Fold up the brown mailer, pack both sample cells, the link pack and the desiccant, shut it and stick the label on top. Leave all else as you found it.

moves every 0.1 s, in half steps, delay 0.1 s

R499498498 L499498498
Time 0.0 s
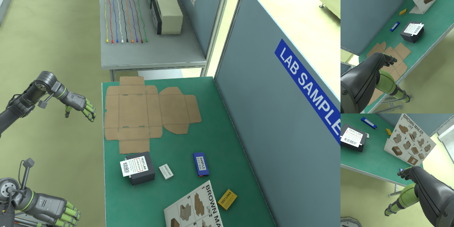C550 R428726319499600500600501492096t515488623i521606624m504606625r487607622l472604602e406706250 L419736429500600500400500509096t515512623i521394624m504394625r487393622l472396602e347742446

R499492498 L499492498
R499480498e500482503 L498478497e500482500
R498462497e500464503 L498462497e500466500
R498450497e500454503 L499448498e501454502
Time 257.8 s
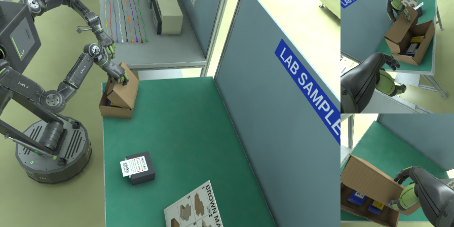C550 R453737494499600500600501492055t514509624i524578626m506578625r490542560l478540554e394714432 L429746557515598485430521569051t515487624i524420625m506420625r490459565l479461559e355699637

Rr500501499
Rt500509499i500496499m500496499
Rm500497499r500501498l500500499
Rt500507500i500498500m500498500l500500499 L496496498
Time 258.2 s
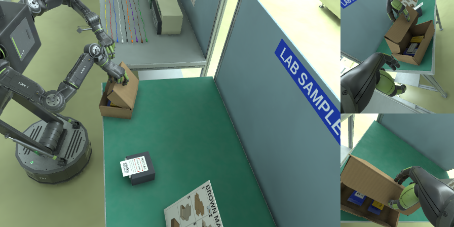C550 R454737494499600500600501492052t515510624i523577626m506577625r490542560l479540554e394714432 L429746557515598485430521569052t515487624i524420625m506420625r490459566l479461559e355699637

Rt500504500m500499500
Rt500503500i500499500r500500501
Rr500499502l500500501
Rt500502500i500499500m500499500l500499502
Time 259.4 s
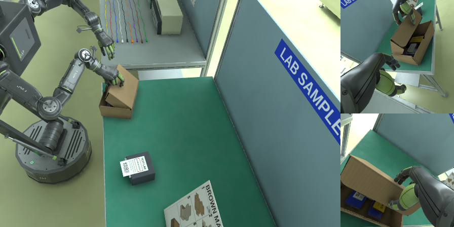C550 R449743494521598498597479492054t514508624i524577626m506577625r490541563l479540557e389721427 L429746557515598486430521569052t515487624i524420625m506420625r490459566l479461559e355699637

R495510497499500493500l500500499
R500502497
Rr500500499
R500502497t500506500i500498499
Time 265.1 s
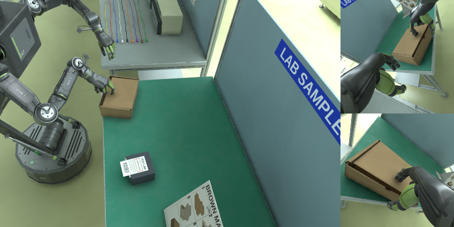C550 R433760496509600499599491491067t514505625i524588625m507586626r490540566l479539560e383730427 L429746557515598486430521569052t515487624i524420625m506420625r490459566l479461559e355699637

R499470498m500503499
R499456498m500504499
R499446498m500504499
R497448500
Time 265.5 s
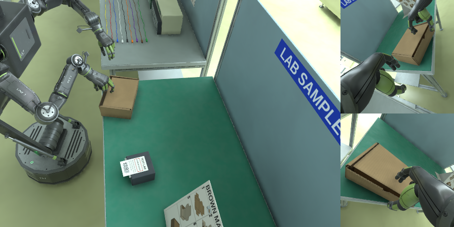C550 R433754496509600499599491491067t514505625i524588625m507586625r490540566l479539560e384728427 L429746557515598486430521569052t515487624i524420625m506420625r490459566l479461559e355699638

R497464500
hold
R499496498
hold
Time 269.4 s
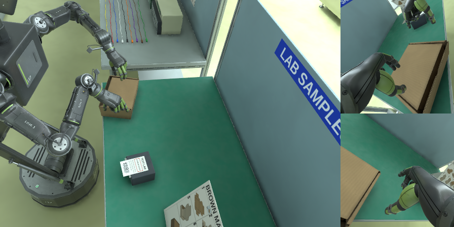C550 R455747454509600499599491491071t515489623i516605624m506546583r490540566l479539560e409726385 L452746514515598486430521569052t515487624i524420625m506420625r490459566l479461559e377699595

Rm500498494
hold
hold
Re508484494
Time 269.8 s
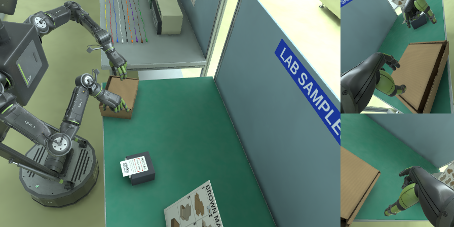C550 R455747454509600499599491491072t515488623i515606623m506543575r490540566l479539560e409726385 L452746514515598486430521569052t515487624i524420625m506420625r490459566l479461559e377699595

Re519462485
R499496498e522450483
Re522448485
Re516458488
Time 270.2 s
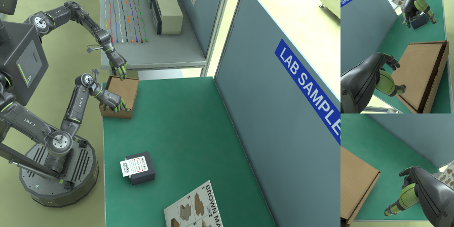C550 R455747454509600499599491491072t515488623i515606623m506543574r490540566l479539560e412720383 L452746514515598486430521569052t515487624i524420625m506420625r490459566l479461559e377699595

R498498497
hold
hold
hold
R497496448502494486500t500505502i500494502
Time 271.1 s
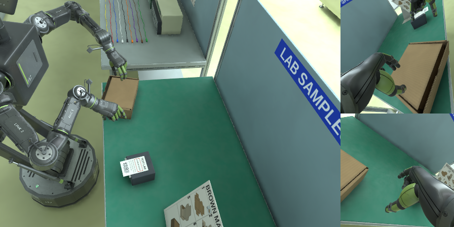C550 R456746437524597502597476499058t515496625i515596625m506543574r490540566l479539560e402713361 L452746514515598485430521569052t515487624i524420625m506420625r490459566l479461559e378699595

R496496380505482468500t500510500i500491500e362454395
R496496380505482468500t500504500
R495496381503482469500t500508500i500490500
R495498394503484472500t500509500i500495500
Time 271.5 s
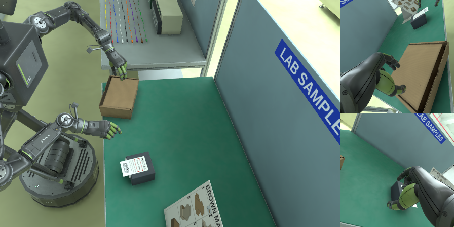C550 R456745412546588509588454510043t515507625i515586625m506543574r490540566l479539560e373704339 L452746514515598486430521569052t515487624i524420625m506420625r490459566l479461559e377699595

R496498408503486475500t500509500i500495500
R496498418503488478500t500509500i500490500
R497498428502490483500t500508500i500495500
R497498438503492485500t500502500i500495500
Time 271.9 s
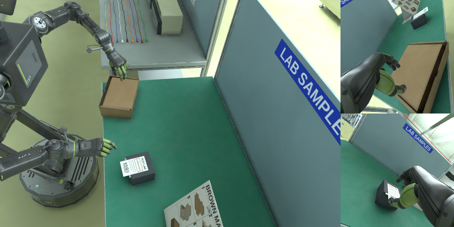C550 R456744391561578516576437517029t515516625i515578626m506543574r490540566l479539560e354695333 L452746514515598486430521569052t515487624i524420625m506420625r490459566l479461559e378699595

R498498443502492483500t500503500i500497500
R498498446500492484500t500503499i500494499
R499498467501494492500t500502499i500498499
Ri499499500
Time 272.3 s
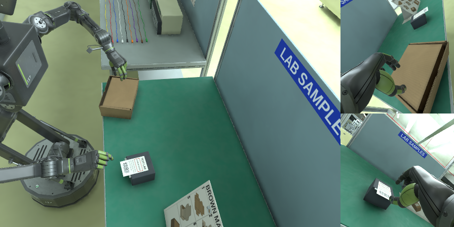C550 R456744379568570521567429521021t515521625i516572625m506543574r490540566l479539560e349691332 L452746514515598486430521569052t515487624i524420625m506420625r490459566l479461559e378699595

R498496501
hold
R498500501500500497500
R507526502504500486500e509540505
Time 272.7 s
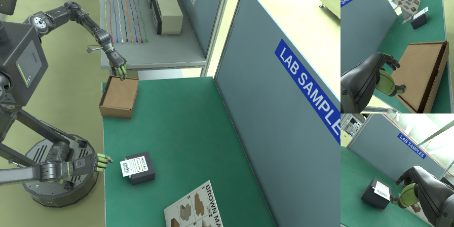C550 R456744377568570522566428522020t515522624i515571625m506543574r490540566l479539560e349691332 L452746514515598486430521569052t515487624i524420625m506420625r490459566l479461559e378699595

R515556506507498474500
R517572509511498468500
R519570511511498468500e541590529
R517552512508498475500e550556524
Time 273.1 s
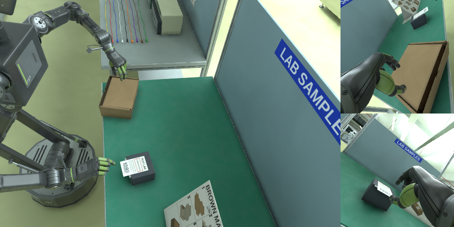C550 R459753378578557526554418518020t515522624i515571625m506543574r490540566l479539560e353704335 L452746514515598486430521569052t515487624i524420625m506420625r490459566l479461559e378699595

R523528513506498485500e555524518
R528510513502500493500e546510512
R530502512e532508511
R529498510e526510510
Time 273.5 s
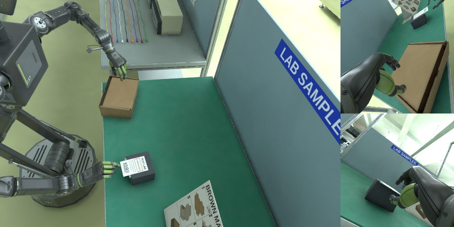C550 R465761381584545530543411515020t515522624i515571625m506543574r490540566l479539560e364712339 L452746514515598486430521569052t515487624i524420625m506420625r490459566l479461559e378699595

R529496510e525506508
R521500507e521502507
R508498504e508502504
R500496500
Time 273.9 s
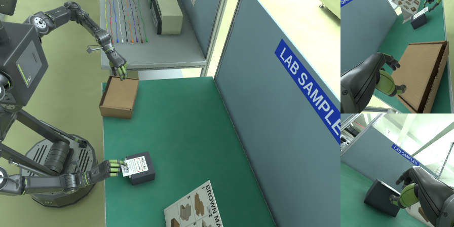C550 R471761383584545529543411515020t515522624i515571625m506543574r490540566l479539560e369714341 L452746514515598486430521569052t515487624i524420625m506420625r490459566l479461559e378699595

hold
hold
hold
Rt499503501i500495500
hold
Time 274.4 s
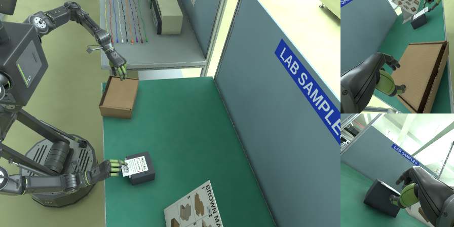C550 R471761383584545529543411515020t515522624i515571625m506543574r490540566l479539560e369714341 L452746514515598486430521569052t515487624i524420625m506420625r490459566l479461559e378699595

Rt500504500i500494500
Rt500506500i500494500
Rt500506500i500494500
Ri501494500
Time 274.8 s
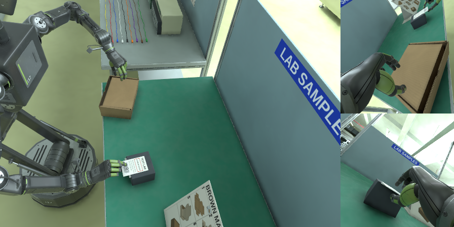C550 R471761383584545529543411515013t515526624i515565626m506543574r490540566l479539560e368714341 L452746514515598486430521569052t515487624i524420625m506420625r490459566l479461559e378699595

Rt500505500i501494500
Rt500505500i501494500
Rt500505500i500494500
Rt500505500i500494500
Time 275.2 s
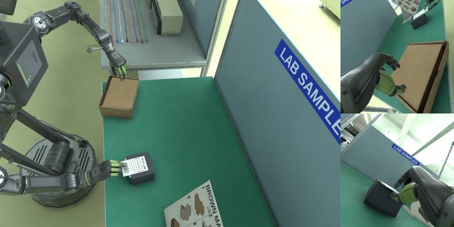C550 R471761383584545529543411515003t515533625i516558626m506543574r490540566l479539560e368714341 L452746514515598486430521569052t515487624i524420625m506420625r490459566l479461559e378699595

Rt500506500i501494500
Rt500506500i501496499
hold
Rt500505498i500494498
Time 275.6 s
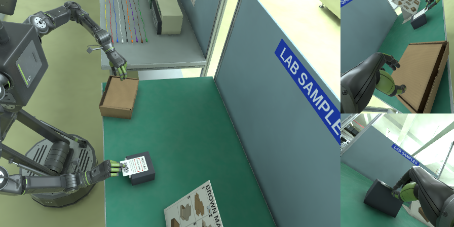C550 R471761383584545529543411515000t515538625i517553626m506543574r490540566l479539560e368713341 L452746514515598486430521569052t515487624i524420625m506420625r490459566l479461559e378699595

Rt501508496i502489496m500500497r500500497l500500497
Rl501500497
Rt501509497i502489497m500500497
Rm500500497r500500497l501501498
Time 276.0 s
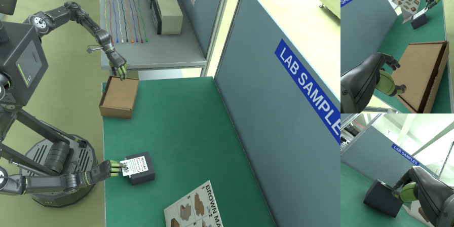C550 R471761383584545529543411515000t515539624i517552626m506543572r491540564l479539557e369714341 L452746514515598486430521569052t515487624i524420625m506420625r490459566l479461559e378699595

Rm500500497l500500498
R497492502m500500497r499500497l500500498
R497480502m501500497r499500497l500500498
R496468501m501500497l500501498
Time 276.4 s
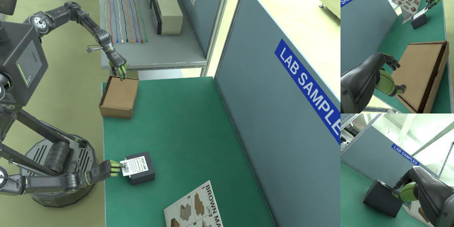C550 R471760383584545529543411515000t515539624i517551626m506543568r490540561l479540555e368713341 L452746514515598486430521569052t515487624i524420625m506420625r490459566l479461559e378699595

R494462499m500500497r500501497l500501498
R490450497
R488438494m500501498l500501498
R486430496
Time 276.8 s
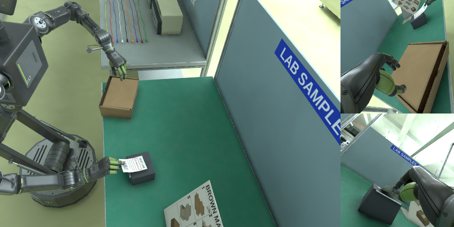C550 R470753383584545529543411515000t515540624i517550625m506543565r490541558l478541553e366709338 L452746514515598486430521569052t515487624i524420625m506420625r490459566l479461559e378699595

R486430496t502508497m500501498r500501499
R485430497
R483430495
R489450496m500501500r500502499
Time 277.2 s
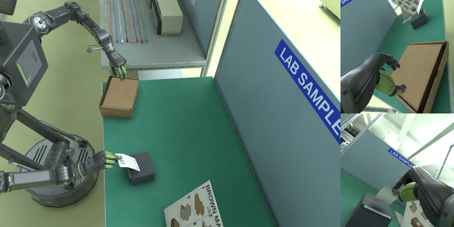C550 R467738382584546529543411515000t515540624i517550625m506544563r490542556l478541551e360700334 L452746514515598486430521569052t515487624i524420625m506420625r490459566l479461559e378699595

R494478499
hold
hold
hold
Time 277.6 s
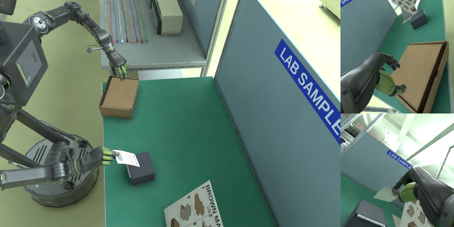C550 R466732381584546529543411515000t515540624i517550625m506545563r490543556l478542551e357697333 L452746514515598486430521569052t515487624i524420625m506420625r490459566l479461559e378699595

hold
hold
R497498502
hold
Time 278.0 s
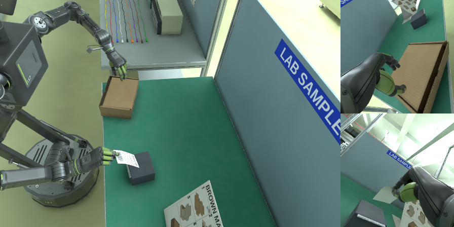C550 R466732381584545529543411515000t515540624i517550625m506545563r490543556l478542551e357697333 L452746514515598486430521569052t515487624i524420625m506420625r490459566l479461559e378699595

hold
hold
B498504500
B494513500
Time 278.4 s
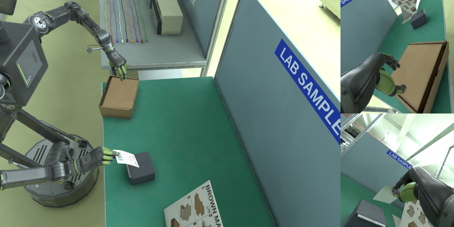C550 R466732381584545529543411515000t515540624i517550625m506545563r490543556l478542551e357697333 L452746514515598486430521569052t515487624i524420625m506420625r490459566l479461559e378699595

B488525500
B482536500
B478545500
B475552499
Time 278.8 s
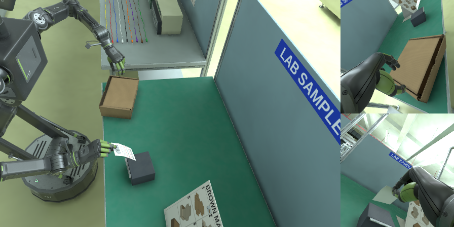C550 R461732393584545529543411515000t515540624i517550625m506545563r490543556l478542551e353697343 L447746526515598486430520569052t515487624i524420625m506420625r490459566l479461559e373699605

B472556499
B471557500
B472557500
R499498498t503508498i501492497 B474553500
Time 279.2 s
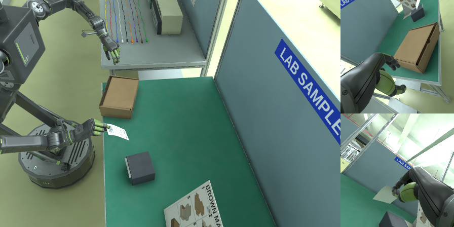C550 R451732418584545529543411515000t515540624i517550625m506545563r490543556l478542551e343697367 L436746550515598486430521569052t515487624i524420625m506420625r490459566l479461559e364699628

B477547500
B481539500
B486529499
B491517499
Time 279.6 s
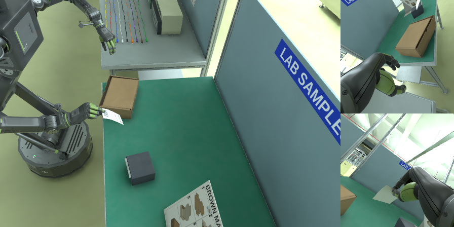C550 R442732439584545529543411515000t515540624i517550625m506545563r490543556l478542551e334697388 L428746571515598485430521569052t515487624i524420625m506420625r490459566l479461559e355699649

hold
hold
hold
hold
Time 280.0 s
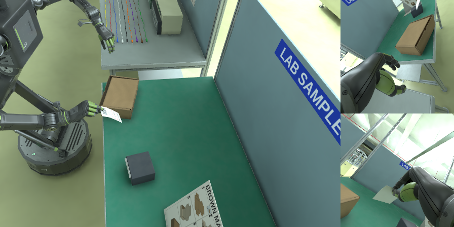C550 R441732440584545529543411515000t515540624i517551625m506545563r490543556l478542551e332697393 L427746572515598486431521569052t515487624i524420625m506420625r490459566l479461559e354700654

hold
hold
hold
hold
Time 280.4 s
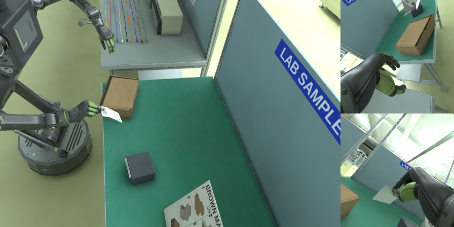C550 R441732440584545529543411515000t515540624i517551625m506545563r490543556l478542551e332697392 L427746573515598486430521569052t515487624i524420625m506420625r490459566l479461559e353699654

hold
hold
R503500549500508497500 L528498465504516502500t500498500i500501500m500501500
R507504599500518497500 L559498427508530504500t500492500i500504500m500503500r500500499l500500499
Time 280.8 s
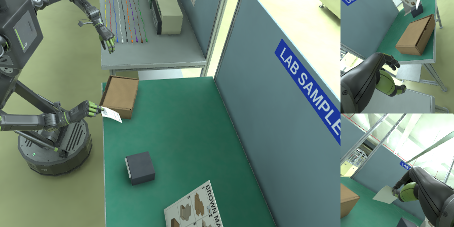C550 R441732440585545528543411514000t515540624i517551625m506545563r490543556l478542551e332697393 L428746572514598486431520570052t515487624i524420625m506420625r490459566l479461559e353699654

R512510621500522500500 L576498409509538505500t500494500i500503500m500502500r500501500l501500500
R512510618499522498500e568574540 L574496410511538507500t501484497i499508499m500508498r500500498l500500498
R510508618499522498500e576580554 L571494410511538504500t500497500i500502500m500502500r500500501l500500501
R507506617500524497500e579586570 L568494409510538503500t500490498i500506499m500506499r500500498l500500499
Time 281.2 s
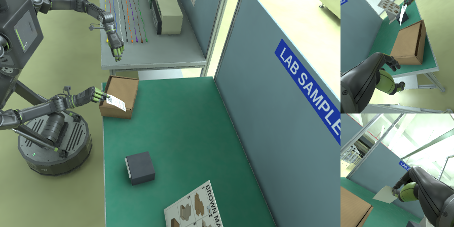C550 R444734465589544515544410507000t515540624i517550625m506545563r490543556l478542551e343710398 L443746553507599490452512587034t516475623i523426625m506426624r490460565l479461558e376711638

R505506619500522497500e578588588 L567494411510536503500t499502501i500501500m500500501r500500501l500500501
R508506616498522497500e574584602 L568494412510536503500t499503501m500502501
R508506606498520497500e565572607 L565496418510534503500t500501501i500500501m500500501
R506504597500518497500e555560607 L561496426508530504500t500503501
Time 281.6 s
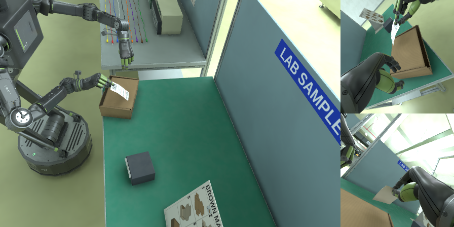C550 R446736489590543500543410500000t516540624i517550625m506545563r490543556l478542551e359728416 L458746534502600496478504598033t515476624i523428625m506427625r490460565l478461559e397710613

R503514574500514497500e536544587 L543496445507522502500t500502500m500501500
R500534536 L517496473
R496544508500502500500t504509497 L502496496500502497500
R491544502500500503500
